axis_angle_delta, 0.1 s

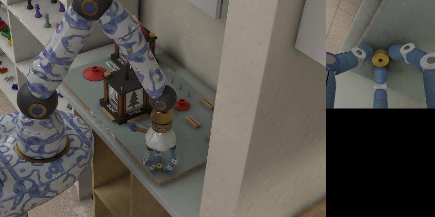R 330 -218 33, 0 0 -100, 100 3 0, 24, tips 0 -19 147, 17 10 147, -18 10 147. Base. Camera -397 -1144 1173, 49 62 -62, 81 -58 5

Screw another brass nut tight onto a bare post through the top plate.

position: 0.0 0.0 0.0; gripper: 0.4; thumb: 0.0 0.6 -0.1; index: -0.4 -0.3 -0.1; middle: 0.5 -0.3 -0.1
base: 0.0 0.0 0.0
